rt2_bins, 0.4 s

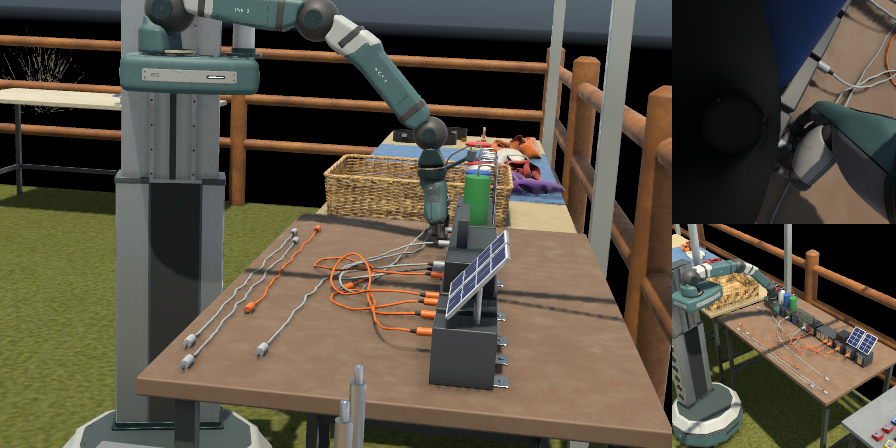R 224 633 25, -50 37 -78, 72 -32 -62, 0, tips 15 37 104, 19 58 107, 7 45 63. Base. Camera 2352 85 498, -97 13 -21, 13 99 4

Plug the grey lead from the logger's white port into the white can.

0 129 120 127 127 128 125 247 124 110 138 125 147 140 128 128 128 128 128 128
